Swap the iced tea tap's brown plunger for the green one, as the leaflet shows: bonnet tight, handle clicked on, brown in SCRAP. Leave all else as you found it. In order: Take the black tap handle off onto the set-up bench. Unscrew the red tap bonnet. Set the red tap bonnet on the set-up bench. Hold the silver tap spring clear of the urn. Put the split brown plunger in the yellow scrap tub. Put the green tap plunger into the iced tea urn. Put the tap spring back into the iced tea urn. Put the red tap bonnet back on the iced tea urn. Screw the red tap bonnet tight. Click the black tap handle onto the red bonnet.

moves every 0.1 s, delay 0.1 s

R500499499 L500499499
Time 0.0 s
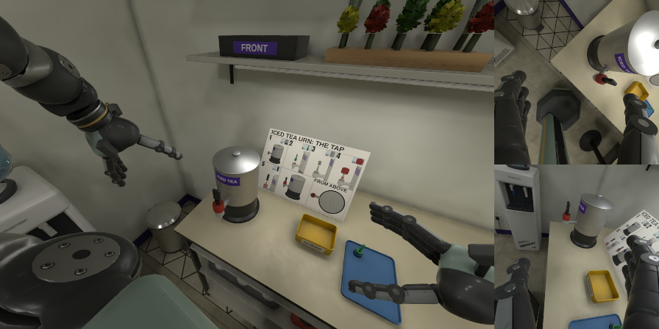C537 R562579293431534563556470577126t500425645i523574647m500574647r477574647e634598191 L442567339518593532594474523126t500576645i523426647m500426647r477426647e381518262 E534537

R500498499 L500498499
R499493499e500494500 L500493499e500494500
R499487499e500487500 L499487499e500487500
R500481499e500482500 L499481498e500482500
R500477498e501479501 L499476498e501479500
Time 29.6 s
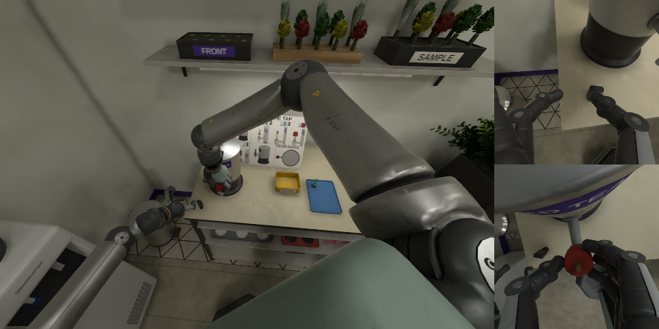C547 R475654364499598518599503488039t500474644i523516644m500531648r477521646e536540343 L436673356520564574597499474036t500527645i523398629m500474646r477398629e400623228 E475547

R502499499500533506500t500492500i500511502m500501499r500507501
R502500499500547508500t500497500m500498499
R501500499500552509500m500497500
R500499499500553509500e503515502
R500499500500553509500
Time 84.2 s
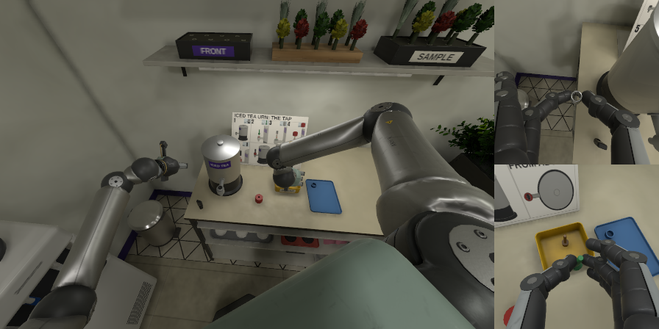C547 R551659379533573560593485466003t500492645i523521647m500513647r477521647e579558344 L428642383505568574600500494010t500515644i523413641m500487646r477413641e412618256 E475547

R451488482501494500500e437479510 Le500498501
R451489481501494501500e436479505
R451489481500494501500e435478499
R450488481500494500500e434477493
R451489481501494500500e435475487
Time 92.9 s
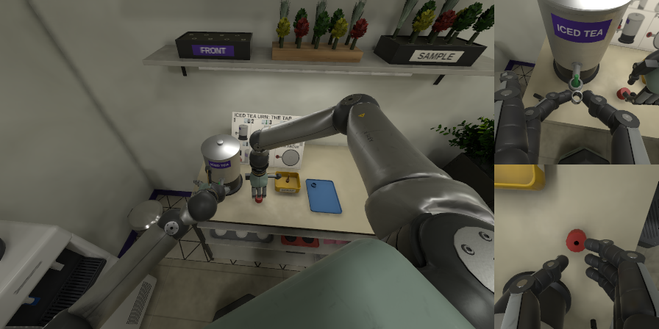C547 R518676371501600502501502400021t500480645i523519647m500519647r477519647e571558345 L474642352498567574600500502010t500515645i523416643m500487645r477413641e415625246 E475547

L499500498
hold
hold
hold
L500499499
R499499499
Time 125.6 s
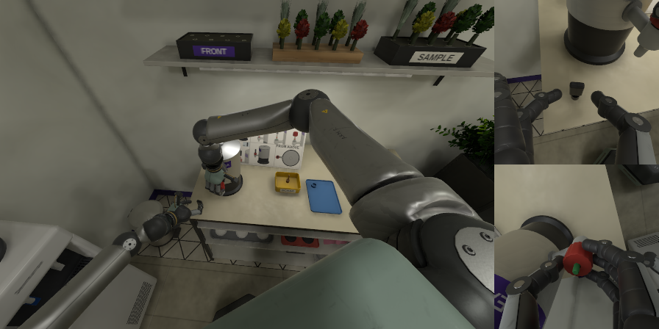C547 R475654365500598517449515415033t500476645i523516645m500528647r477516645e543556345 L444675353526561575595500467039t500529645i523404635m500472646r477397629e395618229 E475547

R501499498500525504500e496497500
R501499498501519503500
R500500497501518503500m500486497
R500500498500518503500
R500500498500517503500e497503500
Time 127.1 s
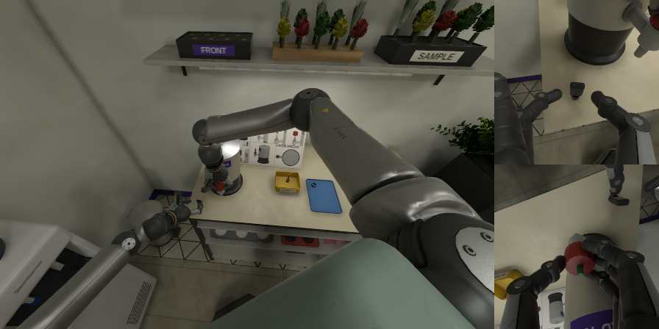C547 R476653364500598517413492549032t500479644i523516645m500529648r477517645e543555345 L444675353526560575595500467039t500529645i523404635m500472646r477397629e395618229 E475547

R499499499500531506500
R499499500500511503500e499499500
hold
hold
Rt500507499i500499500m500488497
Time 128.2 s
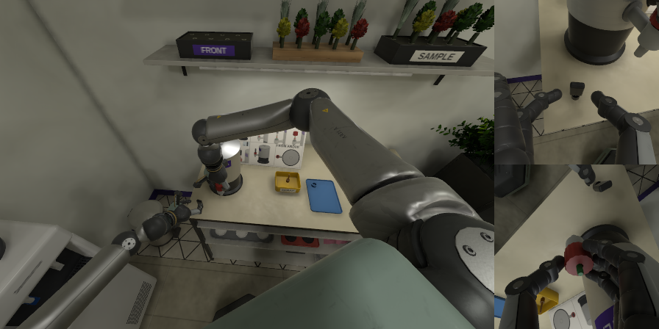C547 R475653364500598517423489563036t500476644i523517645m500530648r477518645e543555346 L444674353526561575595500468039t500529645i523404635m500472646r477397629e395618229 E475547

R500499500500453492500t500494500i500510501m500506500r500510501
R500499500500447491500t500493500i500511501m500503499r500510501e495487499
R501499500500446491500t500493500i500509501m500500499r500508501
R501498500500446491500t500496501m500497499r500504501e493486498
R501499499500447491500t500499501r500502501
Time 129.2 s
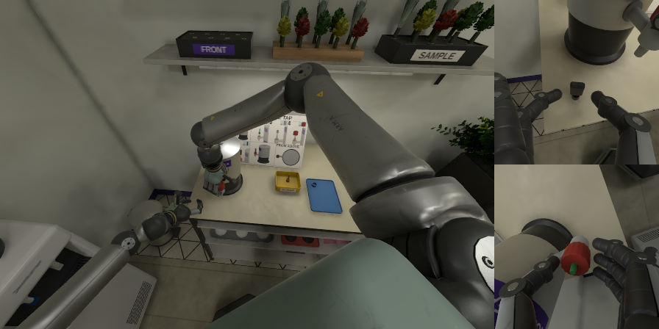C547 R475652364500598518460516410046t500467645i523529646m500531647r477530647e537541343 L444674353526560575595500468039t500529645i523404635m500472646r477397629e395618229 E475547

R501499499499446491500e497498499
R501500499499447491500e498502500
R501500500500447491500e499502500
R501499500500447491500e497499499
R501499499500447491500e499501500
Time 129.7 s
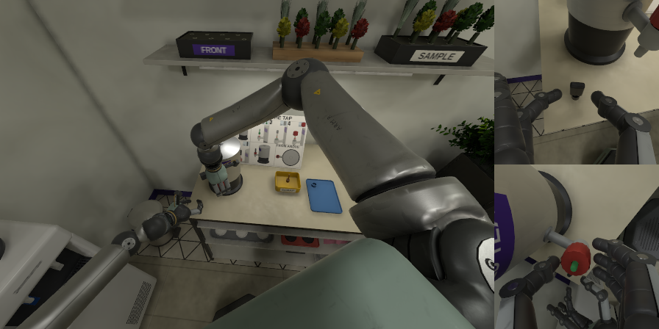C547 R475653364500599517558514419046t500467645i523530646m500531647r477530647e536539343 L444674353526561575595500468039t500529645i523404635m500472646r477397629e395618229 E475547

R501499499500447491500e499501500
R501499499500451491500e499502500
R501499499500469494500
R501499499500489498500
hold
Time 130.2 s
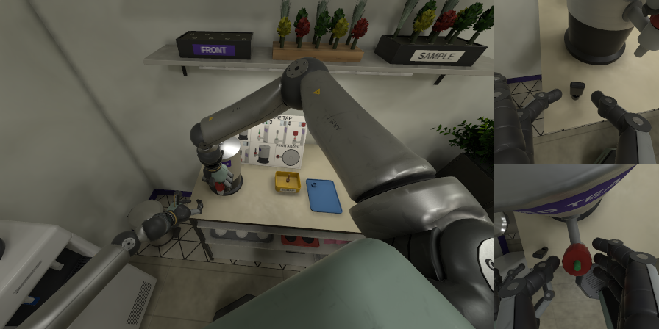C547 R475653364500598517600501493046t500467645i523530646m500531647r477530647e535539342 L444674353526561575595500468039t500529645i523404635m500472646r477397629e395618229 E475547

hold
R500500499500501501500t500502500i500499501m500498500r500498500
R500501500t500505500i500496501m500494500r500495500
R500500500500501501500t500508500m500491500r500495500
R501500499500503501500t500505500i500494500m500494500r500495500
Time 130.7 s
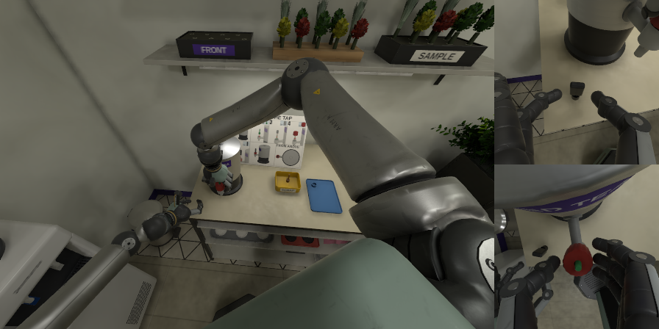C547 R475653364499598517600502493043t500469645i523529647m500529647r477528647e535539343 L444674353526560575595500468039t500529645i523404635m500472646r477397629e395618229 E475547

R501499499500508501500t500505500i500494500m500500499r500495500
R500499499500515502500t500505500r500495500
R500500500500531506500t500505499i500498499m500496499r500499500
R501499500500546508500t500509497i500497498m500491498r500498499
R502499500500553509500t500512496i500495498m500487498r500496498
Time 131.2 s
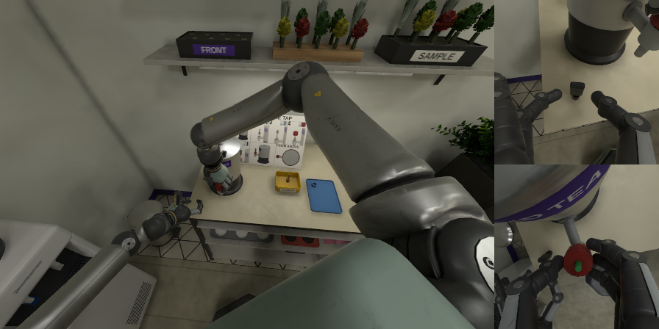C547 R475653364499599517594506467036t500475645i523522647m500528647r477522647e537542343 L444674353526560575595499468039t500529645i523404635m500472646r477397629e395618229 E475547

R502499500501555510500m500488498
R502499500501555510500t500513496i500496499m500487498r500496499
R502499500500554509500r500497500
R502499499500554509500e503512501
R502499499501554510500
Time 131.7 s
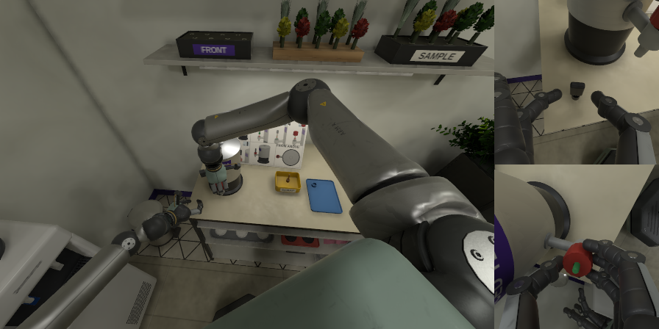C547 R475653365500599516510516402034t500476645i523516645m500527647r477517645e542552345 L444674353526561575595500468039t500529645i523404635m500472646r477397629e395618229 E475547

R502500499501555510500
R502500498501555509500e503512500
R502500498501555509500e499504500
R502500498501554509500t500514496i500498500m500485497r500499500e498501500
R501500497501554509500e499499500 Le501499503
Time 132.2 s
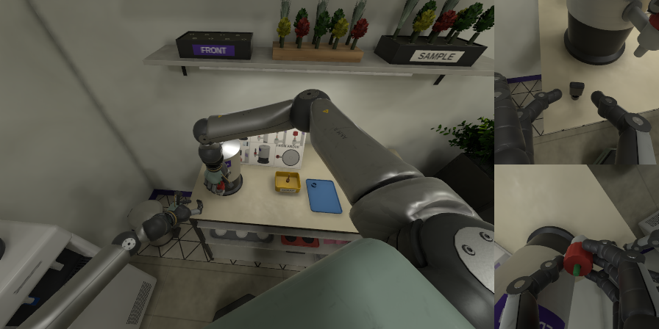C547 R475653365499599517425511435033t500477645i523516645m500528647r477516645e543555345 L444674353526561575595500468039t500529645i523404635m500472646r477397629e395618229 E475547

R501500497500555510500e499500500
R500500497500554510500e498501500
R500500498500555510500t500511496e498503500
R499500498501555510500t500509497m500487497e497502500
R499500498501550509500t500507498i500499500
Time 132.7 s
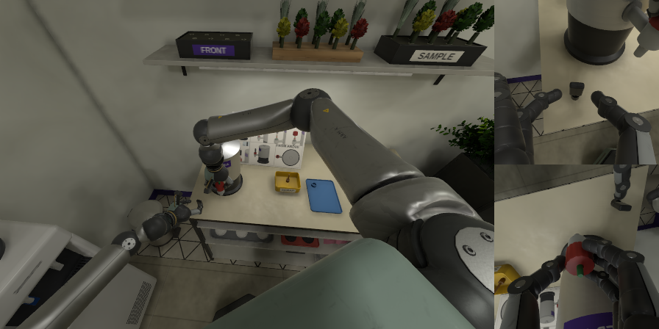C547 R476654364500599517405494530033t500479644i523516645m500529648r477517645e544556346 L444674353526561575595500467039t500529645i523404635m500472646r477397629e395618229 E475547

R499499499500531506500m500484496r500500499
Rr500499499
hold
hold
R500499500t500504499m500492498
R500498500501498500500t500501500i500501500m500501500r500501500
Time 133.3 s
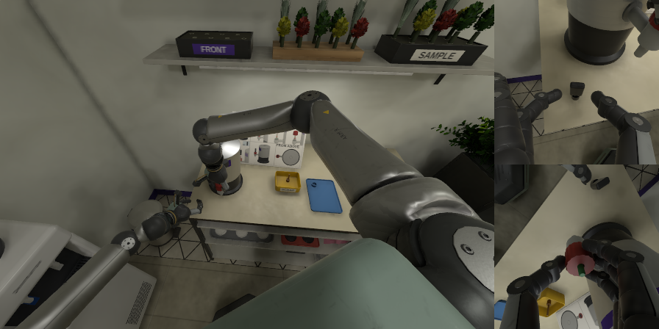C547 R476653364500599517431488571033t500478644i523516645m500528648r477517645e544557346 L444674353526561575595500468039t500529645i523404635m500472646r477397629e395618229 E475547

R500498500501496500500t500499500
R500499500501494499500m500501500e496496500
R500499501500489498500t500500499i500502500m500501500r500502500 Le502499502
R499499501500481497500t500499500m500502500r500502500
R499499500500467495500t500496499i500506500m500505499r500506500
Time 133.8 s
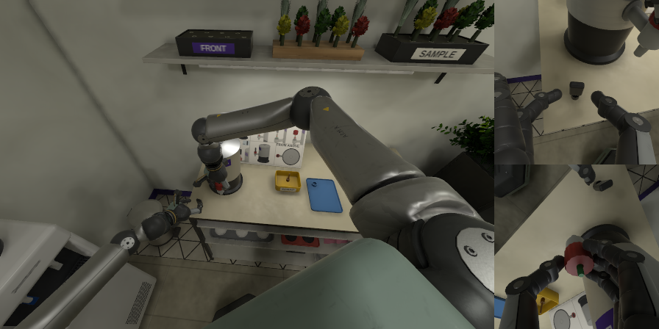C547 R475652364500599517423489563037t500476645i523517645m500530648r477518645e543554346 L444673353526561575595500467039t500529645i523404635m500472646r477397629e395618229 E475547

R500500499500453492500t500493500i500511501m500505499r500510501
R501499500500447491500t500492500i500511501m500502499r500510501
R501499499500446491500t500494500m500499499r500507501
R501499499500447491500t500498500m500497499e493486498
R501499499500447491500t500501500
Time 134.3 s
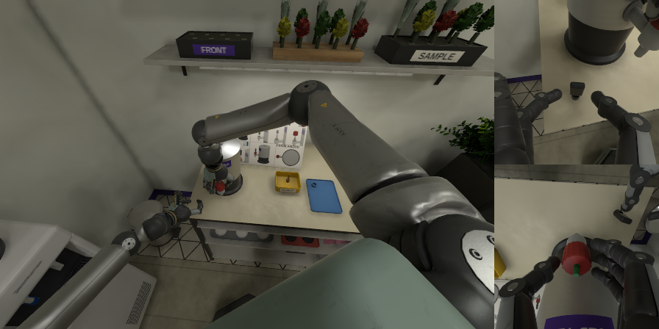C547 R475653364500599517401502486049t500467644i523528646m500533647r477528646e541550345 L444674353526561575595499468039t500529645i523404635m500472646r477397629e395618229 E475547

R501499499500447491500i500501500m500498500
R501499499500447491500r500501500e490485496
R501499499500447491500
R501499499500447491500
R501499499500447491500e494495498
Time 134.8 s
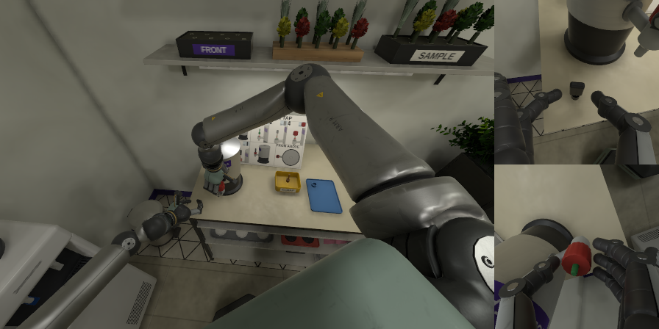C547 R475653364499598517460516410045t500468645i523530646m500531647r477530646e537541343 L444674353526561575595499468039t500529645i523404635m500472646r477397629e395618229 E475547

R501499499500447491500e496498499
R501500499500447491500e496500499
R501500499500446491500e499502500
R501499499500446491500e499501500
R501499499500447491500e499501500
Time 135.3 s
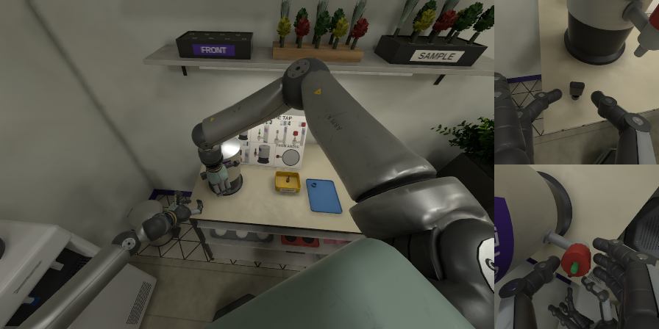C547 R475653364499599517557514419045t500468645i523530646m500531647r477530646e536539343 L444674353526561575595499467039t500529645i523404635m500472646r477397629e395618229 E475547

R501499499501447490500e497500499
R501499499501450491500e499503500
R501499499500469495500
R501499499500489498500
hold
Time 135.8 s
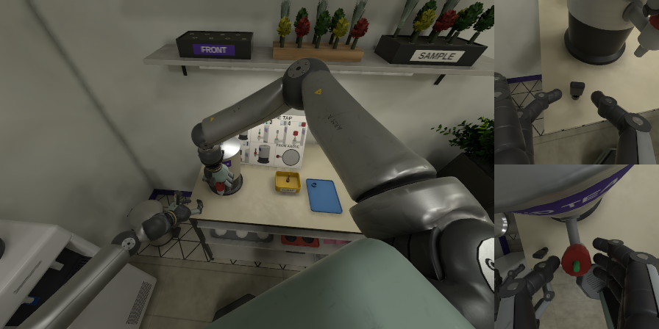C547 R475653364499598517600502492045t500468645i523530646m500531647r477530646e536539343 L444674353526561575595500468039t500529645i523404635m500472646r477397629e395618229 E475547

R501499499500500500500
hold
Rt500501500i500499500m500498500r500499500
R499500500t500505500i500495500m500495500r500495500
R498501500t500508500i500492500m500491500r500492500
R499501499t500510500i500490500m500495500r500490500
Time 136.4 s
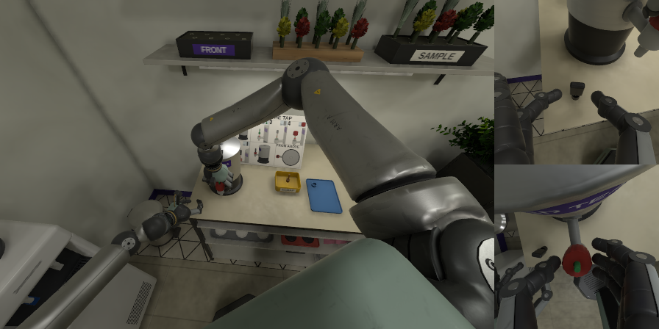C547 R475653364500598517600502493040t500470645i523528646m500528647r477528646e536539343 L444674353526561575595500468039t500529645i523404635m500472646r477397629e395618229 E475547

Rt500504500i500496500m500500499r500496500
R500500499500501501500t500499500i500496500m500500499r500496500
R501500499500502501500t500503499i500499500m500495499r500499500
R501499499500507501500t500511497i500495499m500491499r500496499
R501499499500515502500t500519493i500492497m500487497r500493497
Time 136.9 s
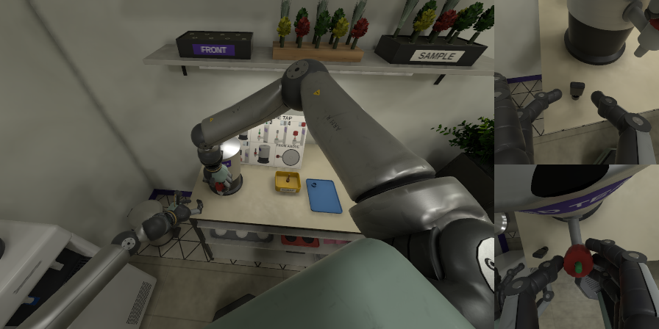C547 R475653364499598517599502490035t500475645i523520646m500527647r477520646e536540343 L444674353526561575595500468039t500529645i523404635m500472646r477397629e395618229 E475547

R501499500500531506500t500520493i500492497m500487497r500492497
R502499500500546508500i500494498m500485496r500493498
R502499500500553509500t500518493m500483496r500496499
R502499499500555510500r500497500
R502499499501555510500t500519493i500498500r500498500
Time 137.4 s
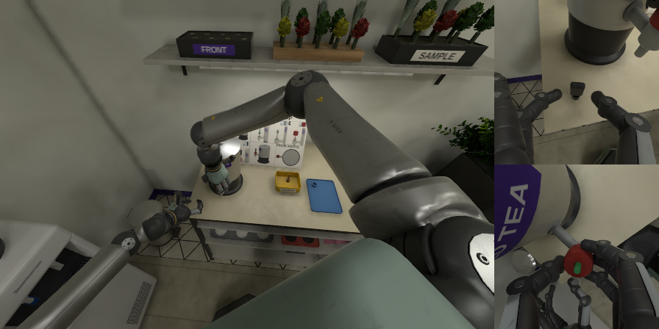C547 R475653365500599517566512426032t500477644i523514644m500527646r477514644e538546344 L444674353526561575595500468039t500529645i523404635m500472646r477397629e395618229 E475547

R502499499501554510500e506513502
R502499499501554510500
R502499499501555510500
R502499498502555510500
R502499498502553509500
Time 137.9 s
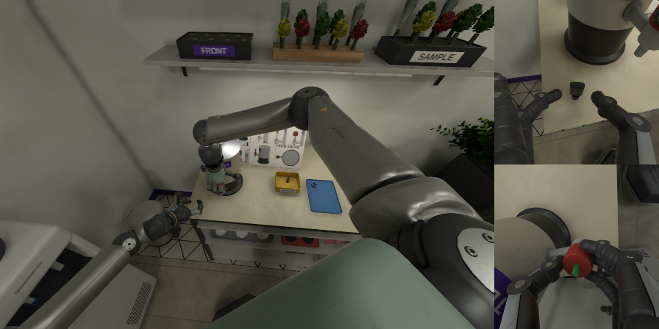C547 R475654365500599516468515406033t500477645i523513644m500527646r477514645e542554345 L444675353526561575595500467039t500529645i523404635m500472646r477397629e395618229 E475547

R501499498501546508500e501504500
R501499498501537507500e499495500
R501499498501528505500
R500499499501522504500
R500499499501520503500
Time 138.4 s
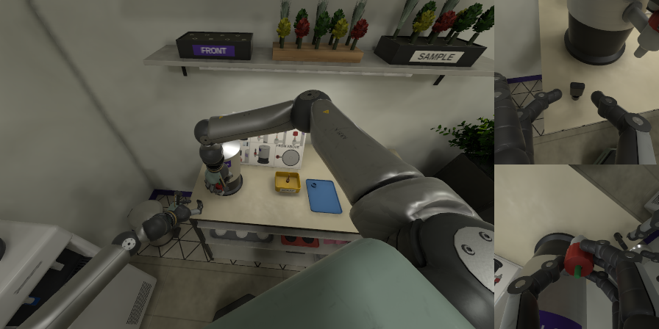C547 R476654364499599517413508450032t500478645i523513644m500528647r477515645e544556346 L444675353526561575595500468039t500529645i523404635m500472646r477397629e395618229 E475547

R500499499501520503500t500517493i500500501e495499500
R499499499501520503500e496494500 Le500501502
R499499499501519504500i500503501r500494497
R499499500500520504500
R500499500500520504500
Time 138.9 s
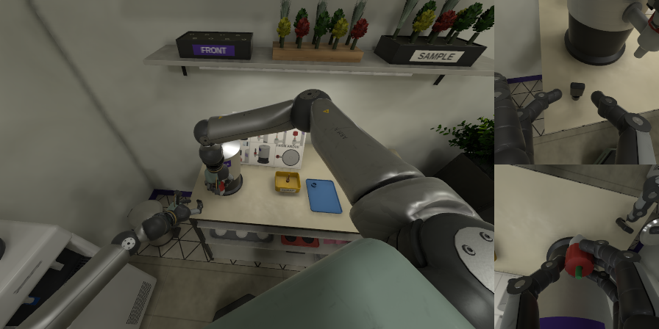C547 R476654364499599517401501487033t500478644i523513645m500528647r477517645e544557346 L444674353526561575595500467039t500529645i523404635m500472646r477397629e395618229 E475547

R500499499500520503500e496501500
R499499500501520503500t500518493i500502501m500480495r500492498e495493499 Le501500502
R499499500501521504500
R499498501501521504500
R500499500500520503500
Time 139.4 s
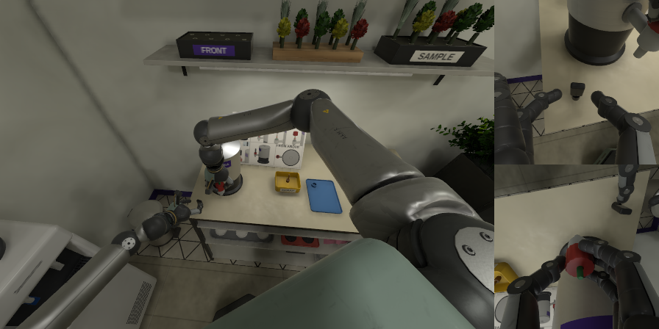C547 R476654364499599517402496520032t500478644i523512644m500528647r477517645e544556346 L444674353526560575595500468039t500529645i523404635m500472646r477397629e395618230 E475547

R500499500500520503500
R500499500501521504500e497499500
R500499500501521504500e496494500
R500499500500520504500
R500499501500520504500t500517494i500505502r500492497
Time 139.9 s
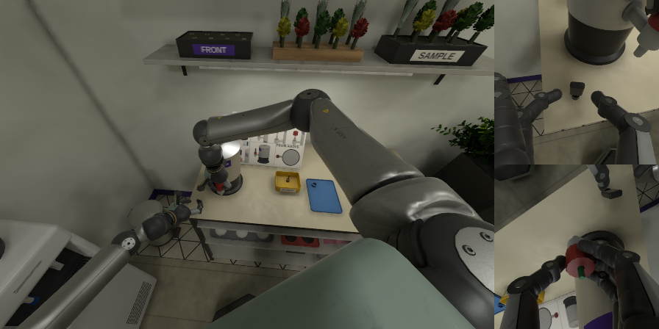C547 R475654364499599517418490556032t500479644i523510644m500528648r477517646e544556346 L444674353526561575595500468039t500529645i523404635m500472646r477397629e395618230 E475547

R501499501501517503500e497502500
R501499500501513502500t500516494m500481494r500493497
R500499500500508501500i500502500
Rr500494498
Ri500502501
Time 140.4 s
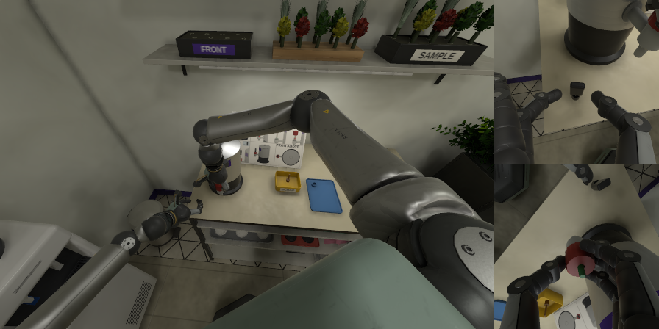C547 R476654364500599517429488569033t500478644i523513645m500528648r477516645e544556346 L444674353526561575595500468039t500529645i523404635m500472646r477397629e395618229 E475547

R500499500501502501500
Rt500517494i500501501m500480494r500493498
hold
Rt500513495m500485496r500495498
Rt500505499i500501500m500495499r500498499
Rt500499500m500501500r500501500
hold
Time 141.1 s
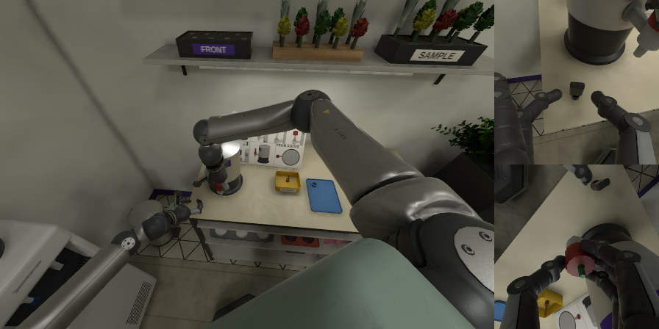C547 R475654364499599517429487570033t500478644i523513645m500529648r477516645e544556346 L444674353526561575595500468039t500529645i523404635m500472646r477397629e395618229 E475547

Ri500502500m500501500r500501500
R501499500t500500499i500503501m500501500r500501500
Rt500498500i500505501m500503500r500503500
Rt500494500i500513501m500506499r500511500
Rt500490500i500520501r500513501
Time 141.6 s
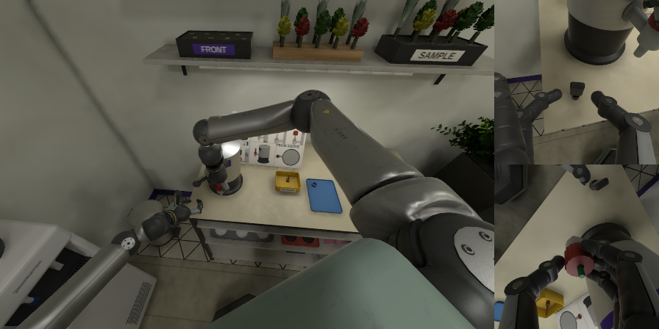C547 R475653364499598517430487571040t500474644i523515645m500532648r477519645e544556346 L444674353526560575595500468039t500529645i523404635m500472646r477397629e395618229 E475547

Ri500518501m500502499r500510501
Rt500496501i500508501m500499500
Rt500499500i500501500m500498500
R501498499t500501500i500498500m500497500 L501501500
R501493498m500497500 L504512507500501500500
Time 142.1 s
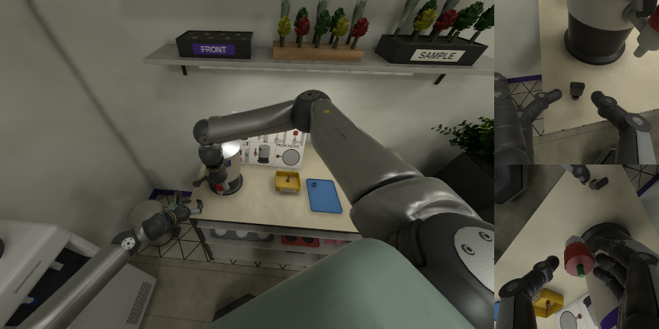C547 R475653364499598517430487571050t500467645i523532647m500534647r477530646e544556346 L444674353526560575595500468039t500529645i523404635m500472646r477397629e395618229 E475547

R501485497e499486501 L508523513500502501500
R501477496e496475499 L508524515
R501471494e499472499 L505518512
R507473486e505475499 L503510505
R514480481500499500500e513481500
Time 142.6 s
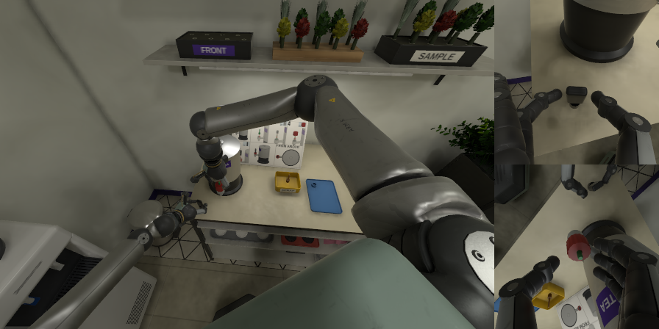C547 R477643360499598517430487571047t500467645i523531646m500532647r477530646e545545345 L446686360527561575594500466039t500529645i523404635m500472646r477397629e402621236 E475547

R526492488500498500500e523491501
R536500500500496500500
R544506507499495499500
R547507510499496500500
R548507509500496500500
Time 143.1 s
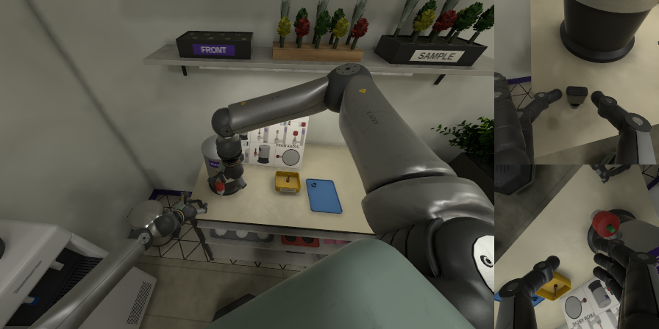C547 R493642360498598517426487566047t500467645i523531646m500531647r477530646e559543346 L446685360527561575594500466039t500529645i523404635m500472646r477397629e402621236 E475547

R548507508500495500500e546502493
R548507508500495500500e542502491
R545506508500496500500e543507489
R537505506500497500500e533510490 L500500499
R527504504500497499500
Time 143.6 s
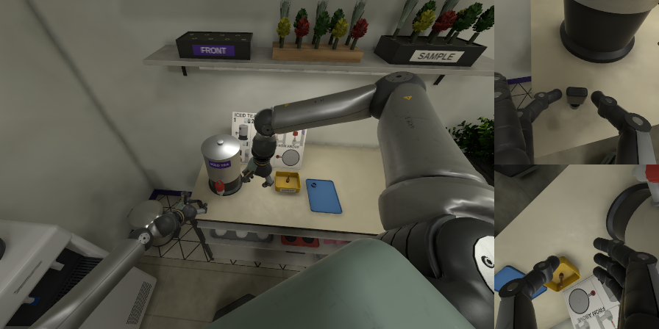C547 R520647365496599517421487560047t500467645i523531646m500531647r477530646e588547341 L446685360527561575594500466039t500529645i523404635m500472646r477397629e401621236 E475547

R513501502
R503500500500500500500
hold
hold
hold
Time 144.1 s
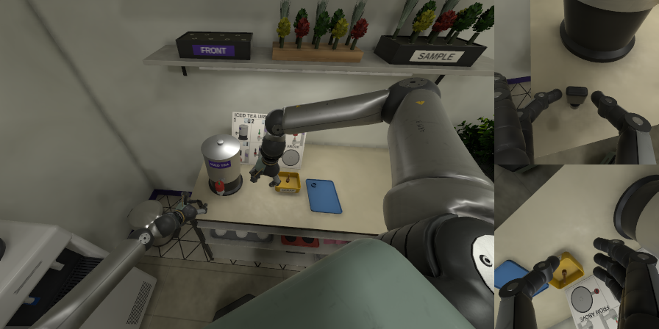C547 R523647366496599517420487559047t500467645i523531646m500531647r477530646e592547339 L446685360527561575594500466039t500529645i523404635m500472646r477397629e402621236 E475547

hold
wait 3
Lt500496500i500493494m500503500
R500498499 Lt500493500m500507500
Lt500490500m500510500
Lt500499500m500501500
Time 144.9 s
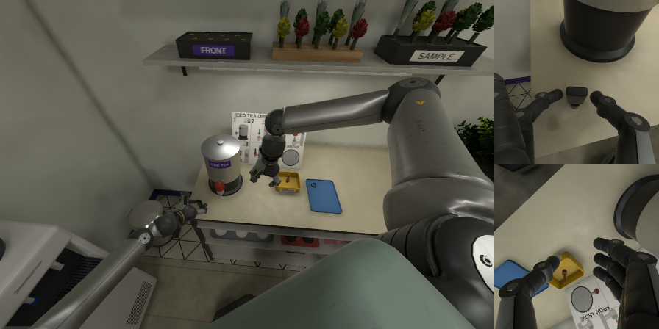C547 R523647366496599517420487559047t500467645i523531646m500531647r477530646e592547339 L446685360527561575594500466034t500527645i523402633m500475646r477397629e402621236 E475547

Lt500491497i500499499m500512496r500503502
Lt500481493i500501501m500526489r500506505
Lt500472487i500504504m500539479r500506505
Lt500472487i500506505m500538478r500506505
Li500507505m500538478r500506505
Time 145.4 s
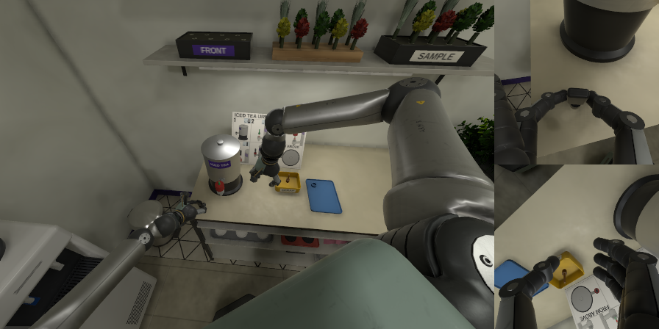C547 R523647366496599517420487559047t500467645i523531646m500531647r477530646e592547339 L446685360527561575594500466019t500520644i523402633m500482645r477402633e402621236 E475547

Li500507505r500507505
Lr500507504
Li500506504r500507504
Lr500507504
L500495499r500507504
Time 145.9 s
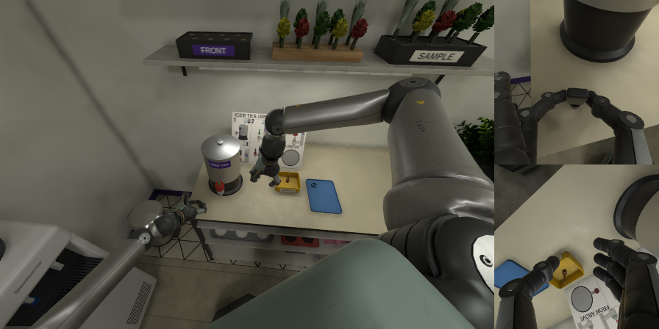C547 R523647366496599517420487559047t500467645i523531646m500531647r477530646e592547339 L446685360527561575594500466019t500519644i523411640m500482645r477412640e402621236 E475547

L500488499r500507504
L501477499500499499500r500506503
L504465499501497499500
L507456499501494499500e493496499
R500499498 L511451499501492498500e495497501
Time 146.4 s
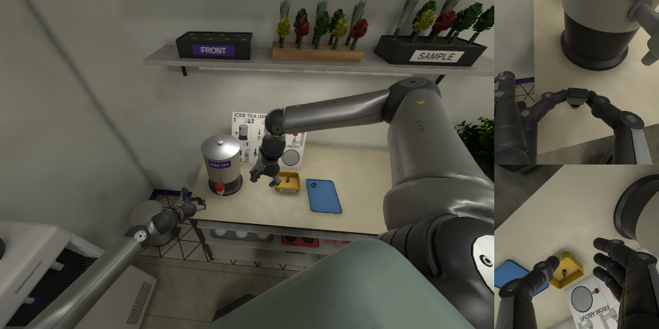C547 R523647366496599517420487559047t500467645i523531646m500531647r477530646e592547339 L447676360526560576595500468019t500519644i523414642m500482645r477421645e400620235 E475547

L513450500502491497500e500499504
L513451500502490497500e504500506
L516451501501489498500e509502512
L522453502500489500500
L529458503499488502500e532511525
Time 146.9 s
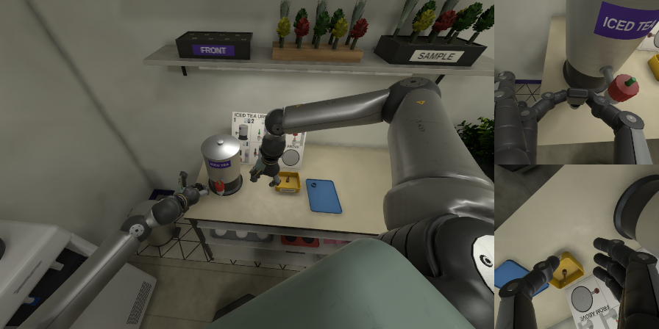C547 R523647366496599517420487559047t500467645i523531646m500531647r477530646e592547339 L454650361515557581599496485019t500519644i523414642m500482645r477421645e400620237 E475547

L535466505497488503500
L537479504497491503500
L532492503
L520500501
L508501500
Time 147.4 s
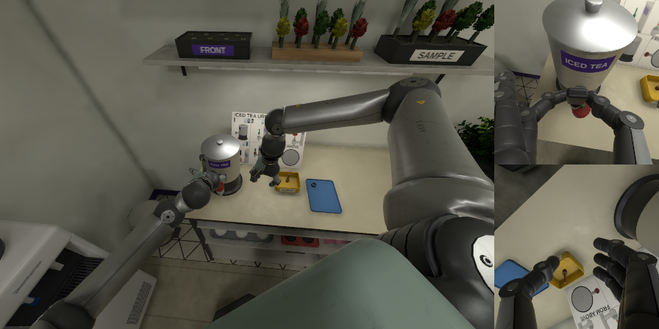C547 R523647366496599517420487559047t500467645i523531646m500531647r477530646e591547339 L472636363499560580600500502019t500519644i523414642m500482645r477421645e413621253 E475547

hold
L500499498
hold
hold
hold
